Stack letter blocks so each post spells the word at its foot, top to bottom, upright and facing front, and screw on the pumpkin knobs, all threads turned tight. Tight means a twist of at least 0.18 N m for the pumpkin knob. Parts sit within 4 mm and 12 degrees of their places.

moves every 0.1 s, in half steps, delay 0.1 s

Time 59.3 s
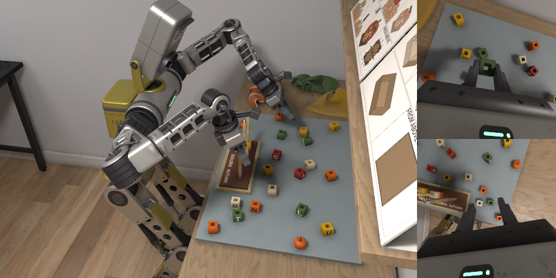C536 R521692480537593508522500402047e442666442 L568717577563576488481500402029e519662654

L417450476500502500500e484460491
L418450477500504500500e482458487
L417452476e481456485
L414462477
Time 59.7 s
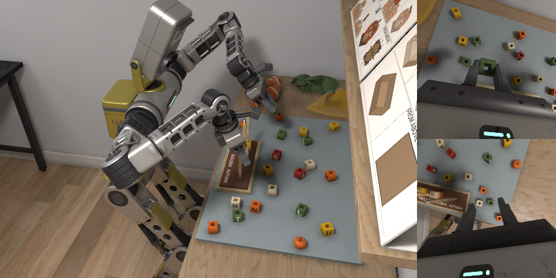C536 R521692480537593508522500402047e442666442 L549706572563576486479500402029e515653651

L414474477502502501500
L428488481
L447498485499502502500
L471502492
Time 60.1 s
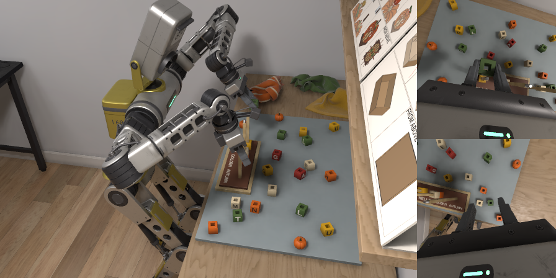C536 R521691480537593508522500402047e442666442 L534702569563576486478501402029e513646646

hold
hold
hold
L501510498
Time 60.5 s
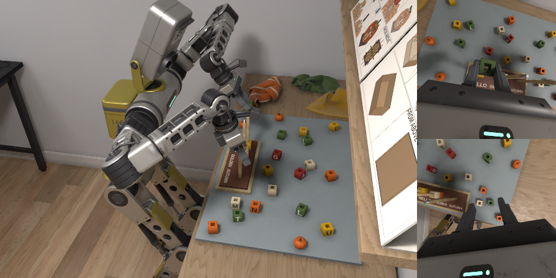C536 R521691480537593508522500402047e442666442 L532702568563577485477500403029e513646645

L499520497
L499528497e505502489
L500530500
L502530501
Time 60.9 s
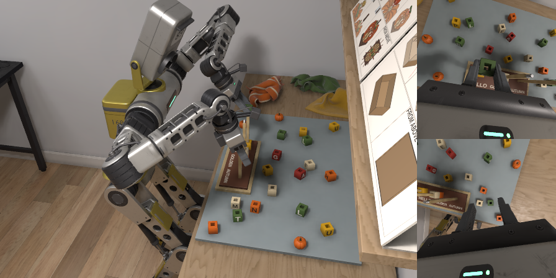C536 R521692480537593508521500402047e442666442 L532708568563577485477500403029e514647643

L500534500
L500550500
L500568500
L500580500e529530469
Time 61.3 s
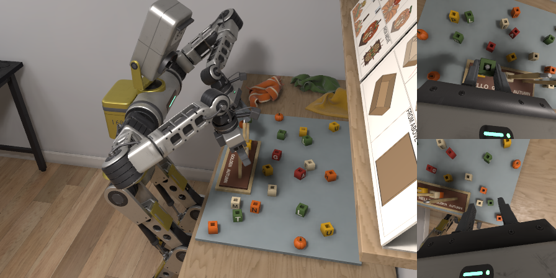C536 R521691480537593508522500402047e442666442 L532719568563577485477500403029e519652640

L500580500
L499570502
L499558502
L500542500
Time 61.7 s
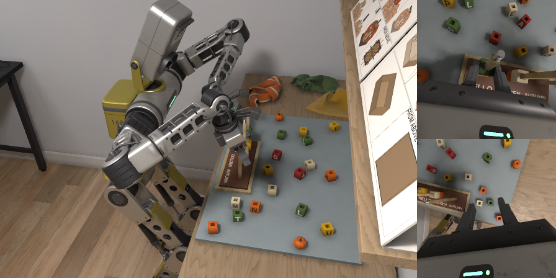C536 R521691480537593508522500402047e442666442 L532736568563577485477500403029e525660634

L500528500
L500514500
L500504500
hold
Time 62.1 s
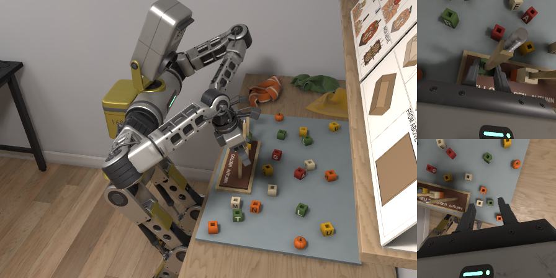C536 R521691480537593508522500402047e442666442 L532739568563577485477500403029e527662632

hold
L500500500500500500518
hold
hold
hold
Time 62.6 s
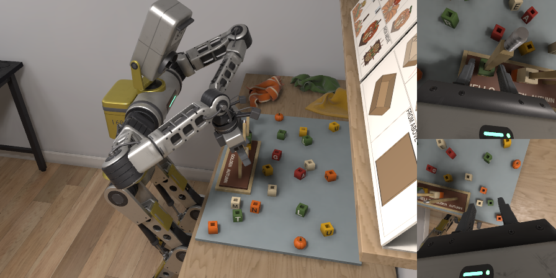C536 R521691480537593508522500402047e442666442 L532739568563577485477500403047e527662632

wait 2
R503508502501492498500 L500470500e487474508
R508520503501482496500 L500440500e475456519
R508534503503474492500 L500414500e466450532
R509542504504470491500 L500400500e461450539
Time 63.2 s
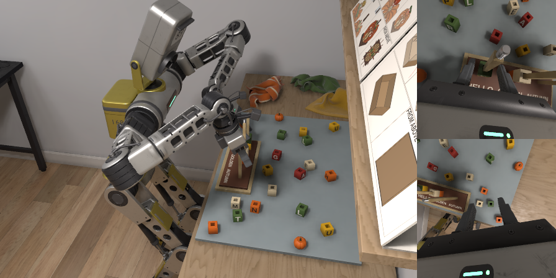C536 R522695480538592512531500405047e441669441 L532730568563577485477500403047e522655637

R511548505506468492500 L502394501e457454541
R510552507506466492500 L504398508502502501500e458464546
R510552507504466491500 L516416533505508506500
R510550507504468491500 L525436562506516512500
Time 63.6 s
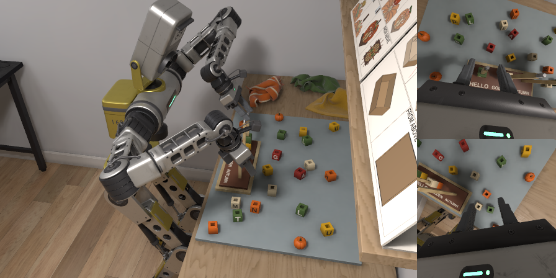C536 R524707481539588527556500417047e438676439 L533705571561578485475501403047e513648649

R511552508506468492500 L533456582507522515500
R513552506507468493500 L538470589509524516500
R511552505507468493500 L538476592509524516500
R509552504509468494500 L537478594507526517500
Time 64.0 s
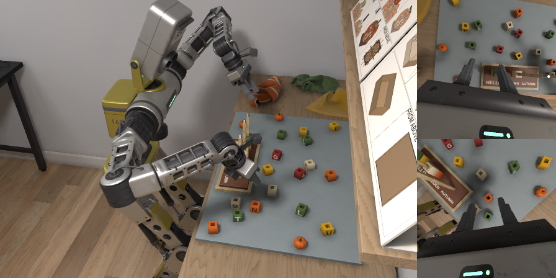C536 R527717483536584539573501431047e439680438 L540698588549585480460502408047e503660672

R508552506509468494500 L537478594509526518500
R510550507509466494500 L536478588509524516500e471528531
R511552505507466493500 L529480574509520511500e480514518
R509552504507470493500 L520484555507516507500e492508509
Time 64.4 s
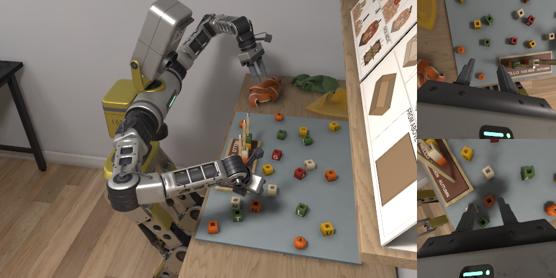C536 R529730484527579555589501455047e444683438 L549692609533592477442500418047e497668680

R507546505505474496500 L512492528504508505500
R505538503504482498500
R503522502504490498500
L500500500
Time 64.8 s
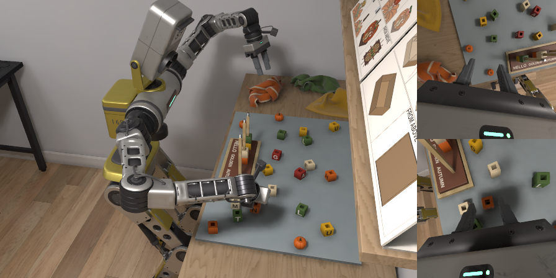C536 R530739485520576561595500468047e449685439 L550691613529593477439500420047e497668681

R500500500
hold
R500504500
R502520511
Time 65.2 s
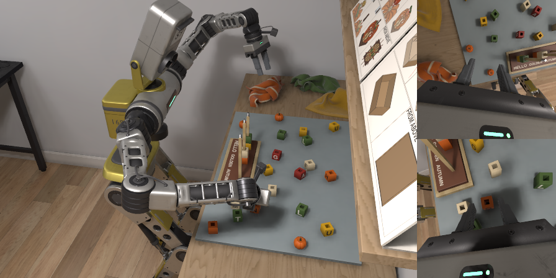C536 R530739485521576561595500468047e449685439 L550691613530593477440500420047e497668681

R504536522e517498504
R505542521499500502500e521500505
R505538513
R502536508
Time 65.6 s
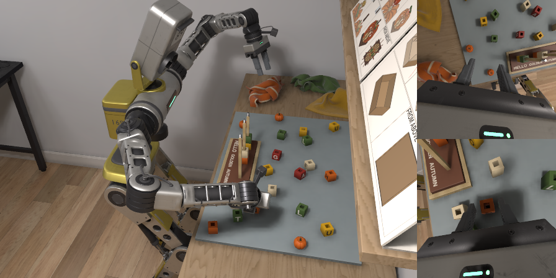C536 R531748489520577561595500468047e453686440 L550691613530593477440500420047e497669681

R501532506
R502518504
hold
hold
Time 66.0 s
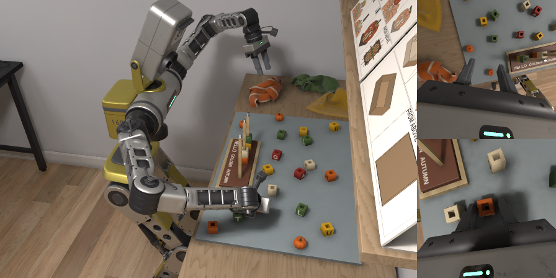C536 R532752490520577561595500468047e454687440 L550691613530593477440500420047e497669681

R498500499500500500460
R498500499500500500460
R500500500500500500464
hold
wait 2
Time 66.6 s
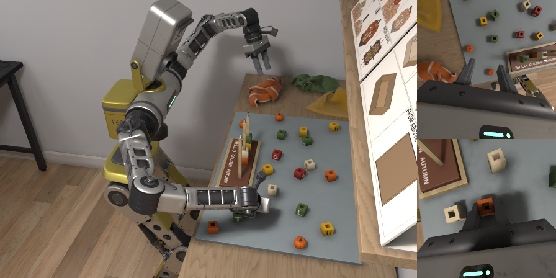C536 R532752490520577561595500468029e454687440 L550691613530593477440500420047e497669681

R500482500
R500462500
R500446500
R500438500
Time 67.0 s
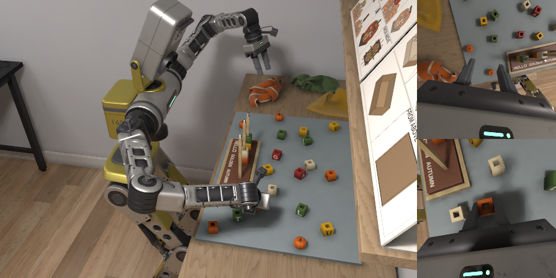C536 R531744490520577561595500468029e452685440 L550691613530593477440500420047e497669681

R500446500e493482500
R500462500e493484500
R500480500
hold
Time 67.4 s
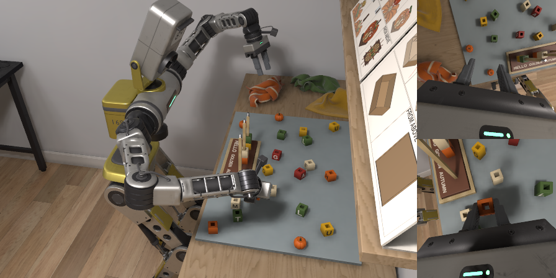C536 R531735490520577561595500468029e451683440 L550691613530593477440500420047e497669681

hold
hold
B500500497
B500500488
R500500500 B500500475
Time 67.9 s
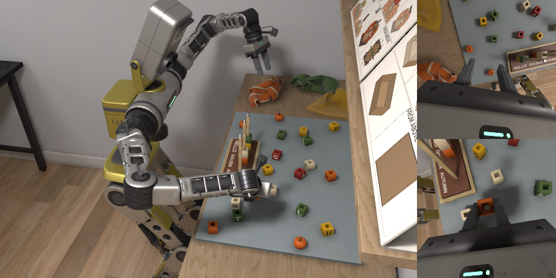C536 R530735488522577560594500466029e449683439 L551691610529593477438500422047e498669680

R498500499 L499500497 B500500462
B500500451
L499500497500502500500 B500500442
R498500499 B500500435
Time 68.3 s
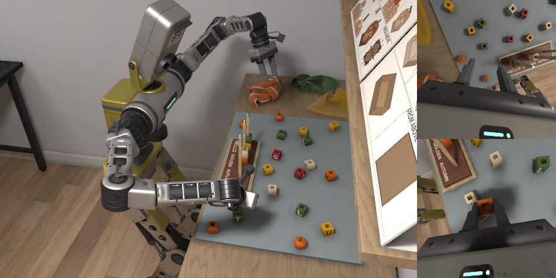C536 R515735473531577556587500451029e430683439 L556691591525593472425500433047e514669669

B500500430
R500500500500502500500 B500500427
R500500500 B500500426
B500500428
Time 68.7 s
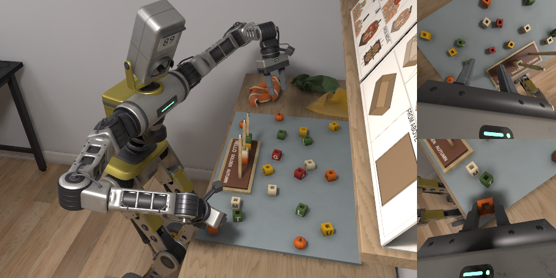C536 R494735459542577549575500434029e401683443 L558691566519593468414500450047e534668649

B500500433
B500500439
B500500447
B500500458
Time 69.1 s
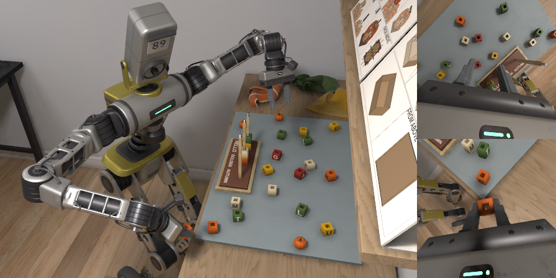C536 R472735450551577540561500421029e377683452 L555691542512593465406500467047e548668628

R502500501 L502500501 B500500470
B500500482
R503500499500498500500 L501500503
R503500499 L501500503
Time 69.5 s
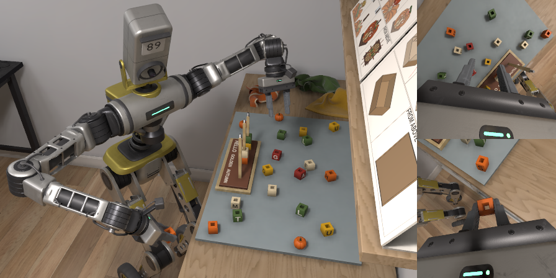C536 R465735447553577537557500418029e370683455 L554691535510593464404500473047e551669621

hold
hold
hold
R514484519500506500500
R529468539500512500500
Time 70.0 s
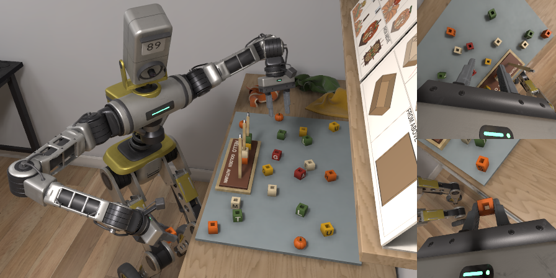C536 R466735448553577537557500418029e371682455 L554691535510593464404500473047e551669621

R542458556500518500500
R550456569500522500500
R555454575500522500500e524460497
R555454575500522500500e534452497
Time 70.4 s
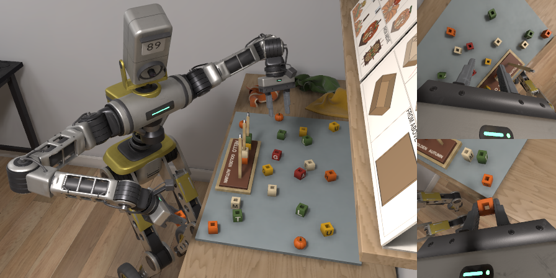C536 R477724464558577527543500409029e374676455 L554691535510593464404500473047e551669621

R555454575500524500500e544444499
R554456574501524498500e553434505
R554454574503524499500
R554454574502524501500
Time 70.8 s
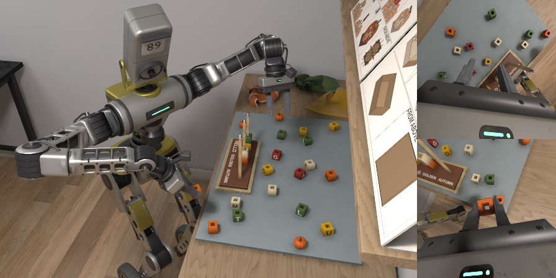C536 R489714480562577516526500403029e385662456 L554691535510593464404500473047e551669621

R554454574500524500500
R554456574501524498500
R554454574503524499500e578418556
R554454574503524499500
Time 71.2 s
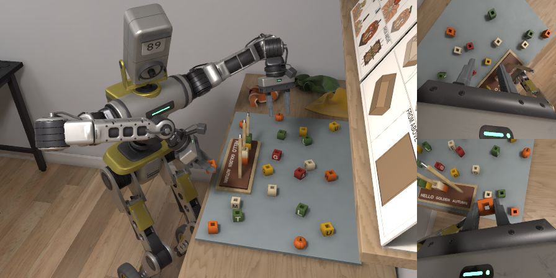C536 R501704497564577505508500400029e403644465 L554691535510593464404500473047e551669621

R552456575500524500500
R554458574500524500500
R555468575501526498500e572452589
R554482576501524498500e570460595
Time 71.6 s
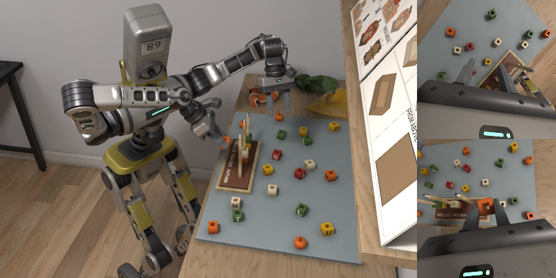C536 R512696511564577495492500400029e419631483 L554691535510593464404500473047e551669621

R545492565500520500500
R533500547500514500500
R517502524501508498500
hold
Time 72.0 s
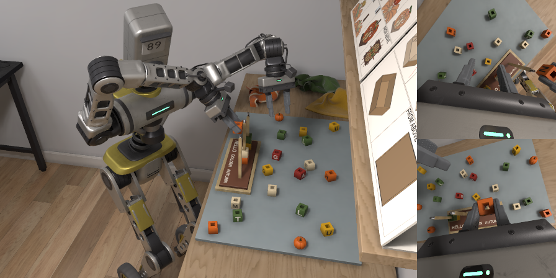C536 R521695524562577486478500402029e430628496 L554691535510593464404500473047e551669621

hold
hold
R504510498
R507522497
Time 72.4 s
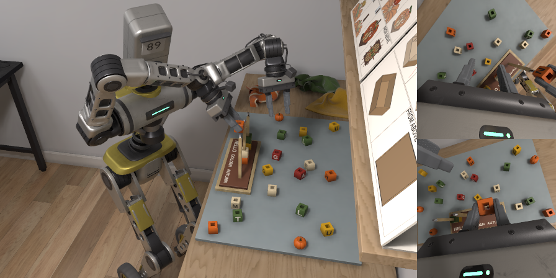C536 R521695524563577486477501403029e430628496 L554691535510593464404500473047e551669621

R506530499499500502500
R502532501
R500534500
R498542499e513502514
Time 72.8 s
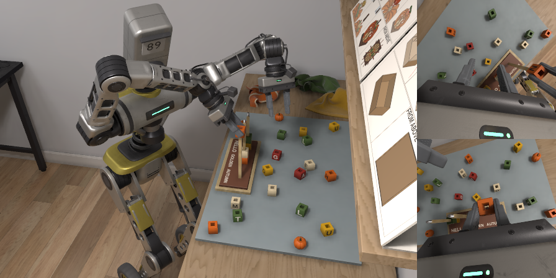C536 R522703524562577485477500403029e433629497 L554691535510593464404500473047e551669621

R500560500e521504522
R500578500e535510527
R498588499e546526508
R498592499e554542489
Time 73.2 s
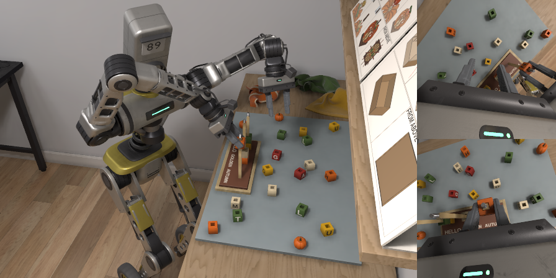C536 R522716524562577485477500403029e441632501 L554691535510593464404500473047e551669621

R500592500e557556474
R500588500e556574454
R500578500e549584444
R500566500e537580450
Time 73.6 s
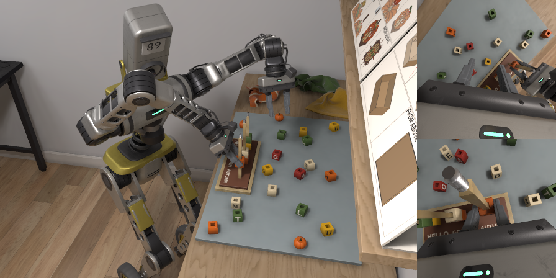C536 R522739524562577486477500403029e453647492 L554691535510593464404500473047e551669621

R500550500e524560468
R500534500e515542479
R500516500
hold
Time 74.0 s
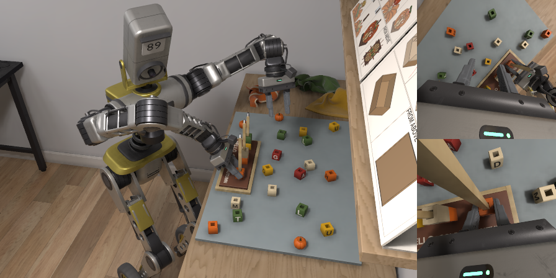C536 R522747524562577486477500403029e457657487 L554691535510593464404500473047e551669621

hold
hold
R500500500500500500518
hold
hold
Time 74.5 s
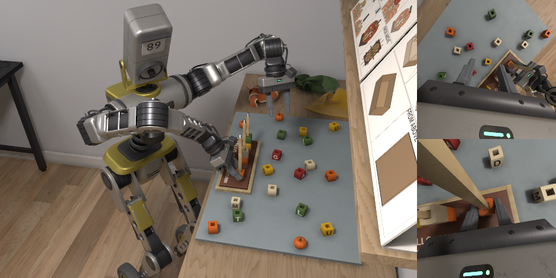C536 R522746524562577485477500403047e457657487 L554691535510593464404500473047e551669621

hold
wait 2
R500472500
R500440500
R500416500
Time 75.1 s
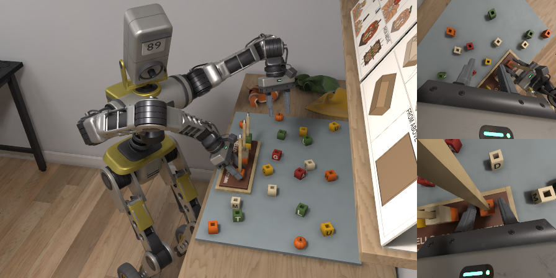C536 R522738524562577485477500403047e454653486 L554691535510593464404500473047e551669621

R500404500e453440504
R500396500e448440505
R500394500e448452501
R500396500e453462497
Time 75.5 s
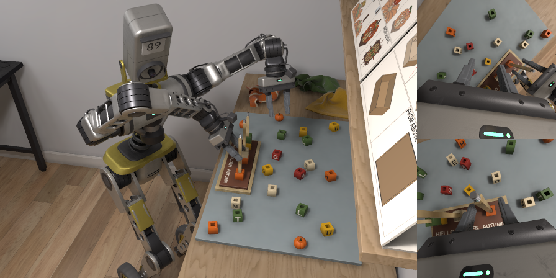C536 R522717524562577485477500403047e443641487 L554691535510593464404500473047e551669621

R501398498500498500500e457470495
R501410491500490500500e458484480
R497428483500480500500
R495458475500472500500
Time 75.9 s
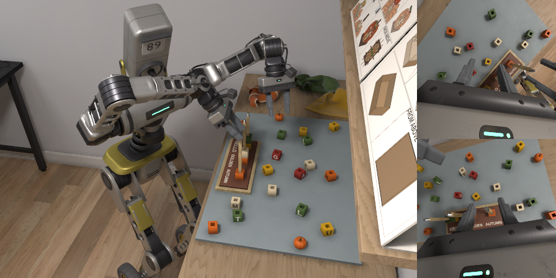C536 R521697522563577491485500401047e433637482 L554691535510593464404500473047e551669621

R496486471500466500500
R495500472500462500500
R493502471500464500500
R493502471498464499500
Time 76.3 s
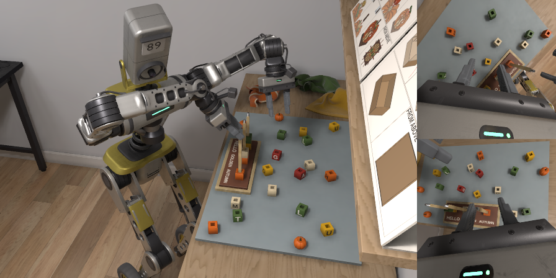C536 R520696515563577510515500401047e427646469 L554691535510593464404500473047e551669621

R493506471498462499500
R493520471500462500500e482552459
R493534471500464500500
R493548471500464500500
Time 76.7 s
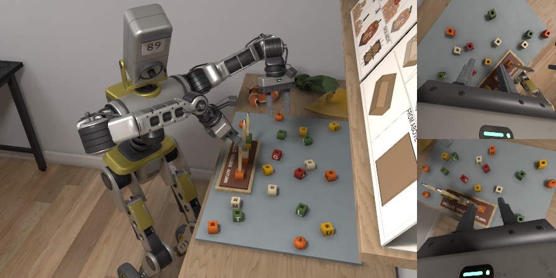C536 R519700509559577525539500408047e423658460 L554691535510593464404500473047e551669621

R493558471500464500500
R492562470500464500500
R491562472498464499500
R493562471498462499500
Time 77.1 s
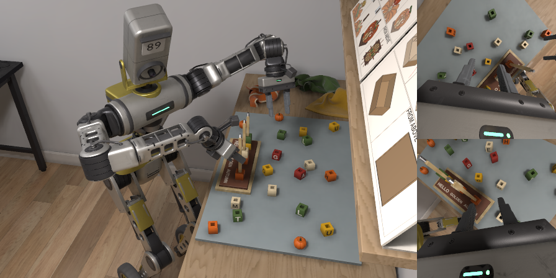C536 R517713503550577541563500422047e422675453 L554691535510593464404500473047e551669621

R493562471500462500500e506554492
R493562471500464500500
R491562472498464499500
R491560472498464499500
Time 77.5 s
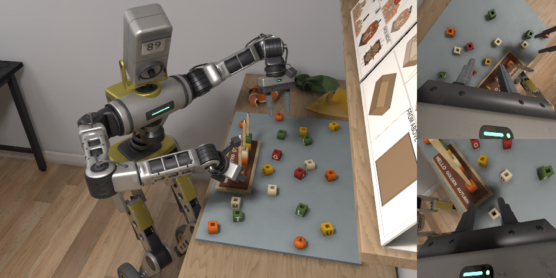C536 R515729495535577554584500446047e424687452 L554691535510593464404500473047e551669621

R493558471500464500500
R495550475500470500500
R495536482500480500500
R497518491498490499500
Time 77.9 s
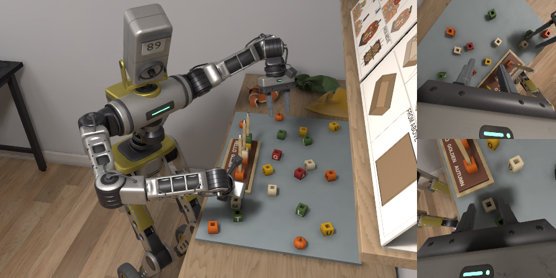C536 R513738491523576560593500463047e428695454 L554691535510593464404500473047e551669621

hold
R500500500
hold
R500502500500498500500
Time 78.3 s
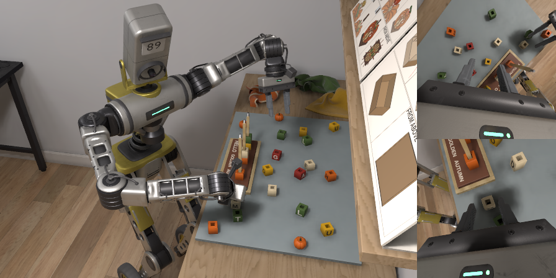C536 R513738491523576560593500464047e428696454 L554691535510593464404500473047e551669621

R502510504500492500500
R505520511500488500500
R506530516499484502500
R507534517499480502500e532510517
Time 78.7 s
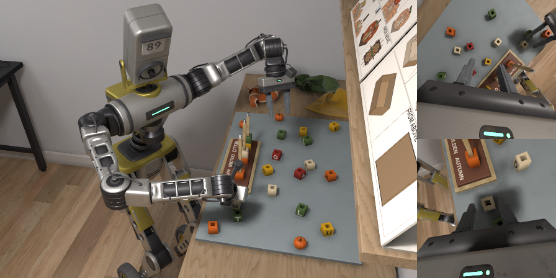C536 R514744493516577562597500474047e432698456 L554691535510593464404500473047e551669621

R505534513500486500500
R504530508500494500500
R501528506500498500500
R501526506
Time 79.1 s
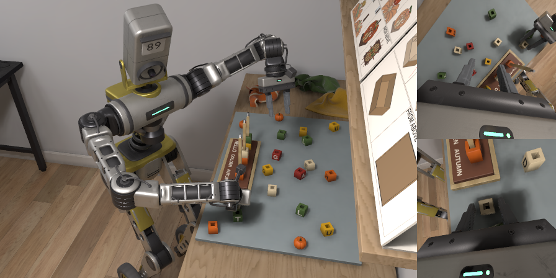C536 R515750495513577563598500479047e436701458 L554691535510593464404500473047e551669621

R501516503
hold
hold
R500500500500500500460
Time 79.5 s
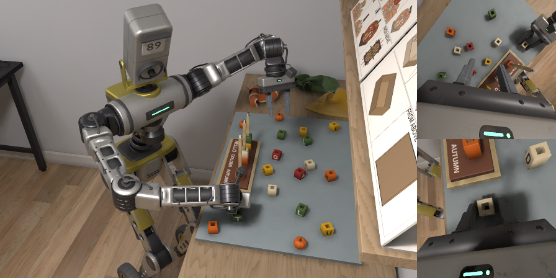C536 R515752495513577563598500479047e436702458 L554691535510593464404500473047e551669621

R500500500500500500460
R500500500500500500470
hold
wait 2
R501472503500504500500
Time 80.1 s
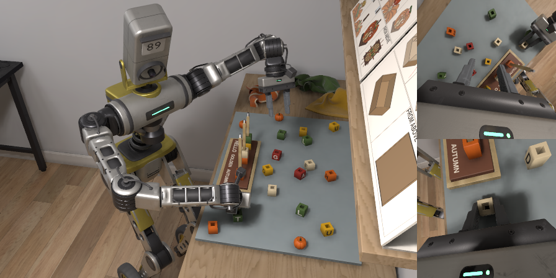C536 R515752495513577563598500479029e436702458 L554691535510593464404500473047e551669621

R503446507500510500500
R503432514500520500500e483460486
R505428521500528500500e473452483
R506430523500534500500
